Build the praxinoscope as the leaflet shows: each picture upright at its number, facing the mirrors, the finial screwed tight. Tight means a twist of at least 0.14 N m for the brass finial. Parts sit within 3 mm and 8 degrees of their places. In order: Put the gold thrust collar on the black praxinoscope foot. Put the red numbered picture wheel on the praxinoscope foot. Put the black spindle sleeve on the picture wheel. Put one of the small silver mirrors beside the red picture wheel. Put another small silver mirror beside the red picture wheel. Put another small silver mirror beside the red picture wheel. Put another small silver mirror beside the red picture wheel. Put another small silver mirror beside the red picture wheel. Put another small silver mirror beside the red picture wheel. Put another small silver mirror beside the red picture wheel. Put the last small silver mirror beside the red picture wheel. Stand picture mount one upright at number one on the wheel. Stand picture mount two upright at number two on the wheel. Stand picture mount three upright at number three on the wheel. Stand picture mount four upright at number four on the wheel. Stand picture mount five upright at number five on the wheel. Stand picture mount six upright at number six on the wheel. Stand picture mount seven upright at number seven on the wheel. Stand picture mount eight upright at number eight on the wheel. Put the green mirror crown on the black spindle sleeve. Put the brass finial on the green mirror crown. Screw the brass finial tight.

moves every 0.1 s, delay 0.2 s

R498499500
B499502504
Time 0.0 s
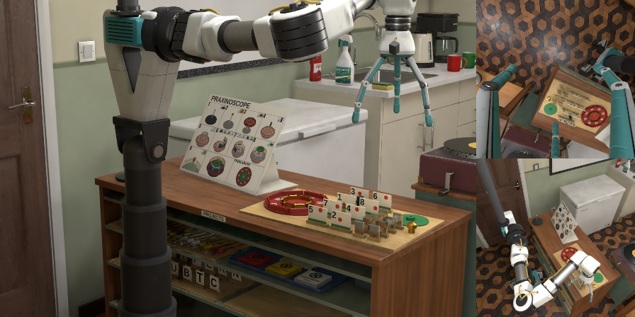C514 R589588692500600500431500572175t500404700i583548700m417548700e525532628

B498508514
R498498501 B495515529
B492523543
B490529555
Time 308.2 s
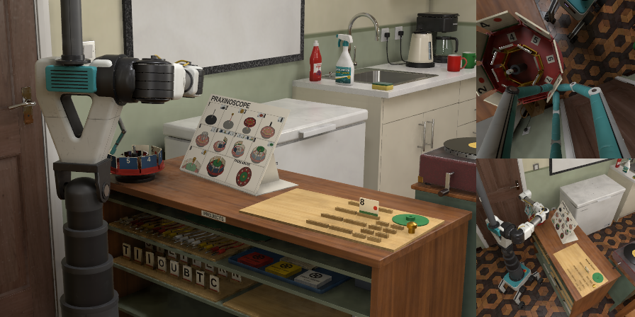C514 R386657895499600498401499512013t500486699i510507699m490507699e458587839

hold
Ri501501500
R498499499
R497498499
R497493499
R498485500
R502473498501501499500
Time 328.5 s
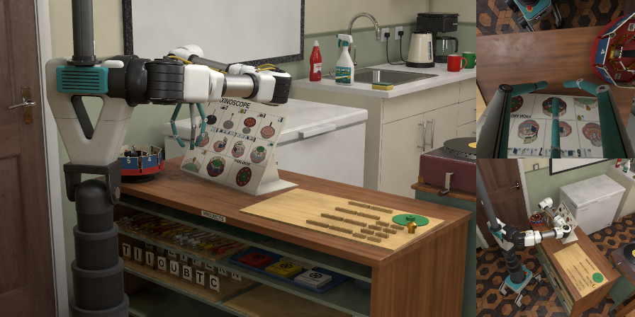C514 R462645865500600501480499598039t500474699i523513699m478513699e524586798

R572502453499516500500
R572503453499517500500
R572503454499517500500
R572503454499517499500
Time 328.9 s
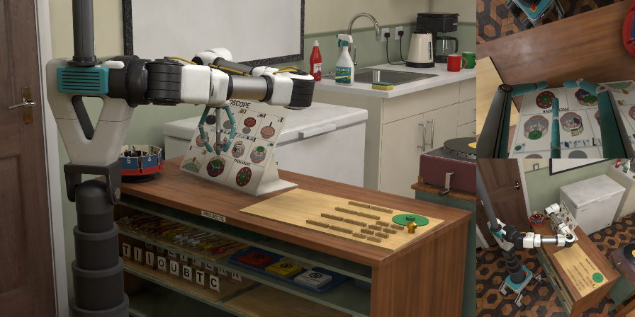C514 R485646850500600501498499600039t500474699i523513699m478513699e538584775

R572503454499516499500
R572503454500516499500
R573503454500516499500
R573503455500517499500
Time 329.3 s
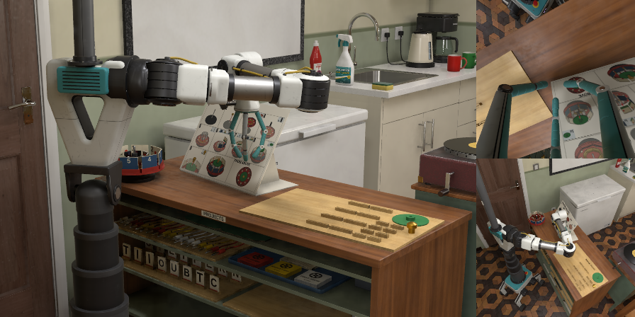C514 R508647836499600500516500599039t500474699i523513699m478513699e544581751

R573503455500517500500
R573503455500517500500
R573504455500516500500
R573504455500516499500
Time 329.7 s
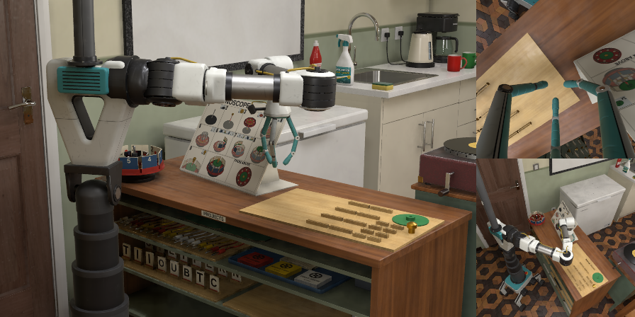C514 R531649821500600500534500594039t500474699i523513699m478513699e545576730

R573504455499516499500e493489463
R573504455500517499500e492491469
R574504455500517499500e493494475
R574504455500517499500e495497482
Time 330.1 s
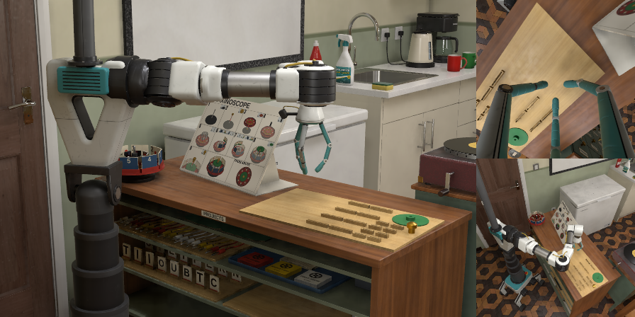C514 R554651807499600500550500587039t500474699i523513699m478513699e542571715

R574504456500516499500e496498488
R574504456500516499500
R573505456500517499500
R573505456500517499500
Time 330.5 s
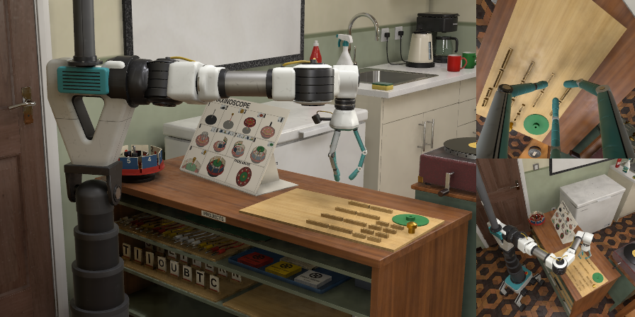C514 R578652793499600500565500576039t500474699i523513699m478513699e540569708

R573506457500517499500
R572508458499516499500
R567513461499515499500
R550523470499511499500
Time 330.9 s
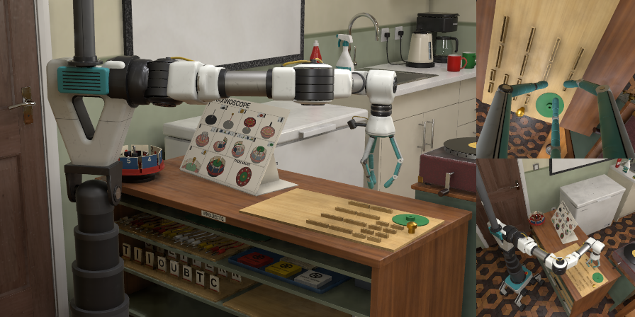C514 R601655779499600501578500563039t500474699i523513699m478513699e540569709

R530531480500507498500
R513530490
R504522496
R500512498
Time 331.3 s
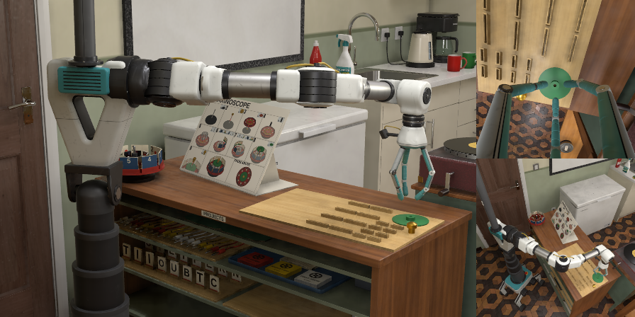C514 R619661768499600500586501552039t500474699i523513699m478513699e543573717

R499506499
R498502499500500500500
hold
hold
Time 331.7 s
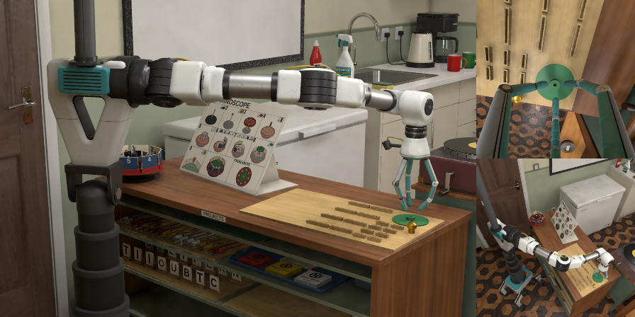C514 R621668767500600500586500551039t500474699i523513699m478513699e543574718

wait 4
R497497500
hold
hold
hold
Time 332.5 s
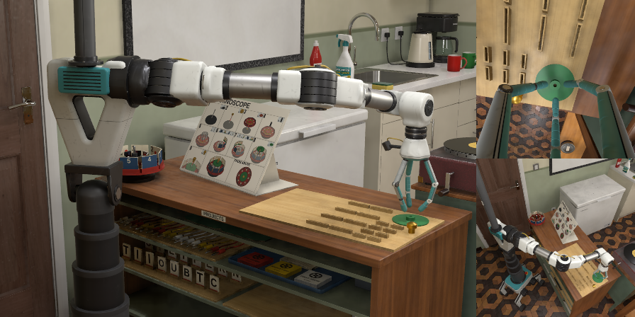C514 R621668767500600500586500551039t500474699i523513699m478513699e543574718

hold
R498502499
R498506499
R497513499
R497518499
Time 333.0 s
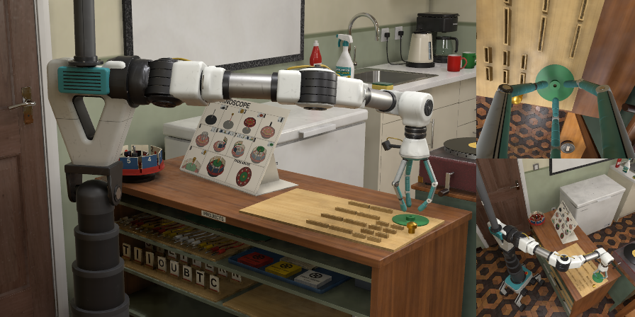C514 R621668767500600500586500551039t500474699i523513699m478513699e543574718

R497516499
R497511499
R498505499
R498502499
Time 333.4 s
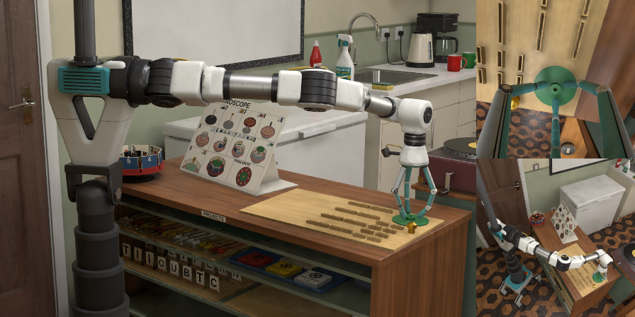C514 R621673767500600500586500551039t500474699i523513699m478513699e543575719

hold
hold
hold
hold
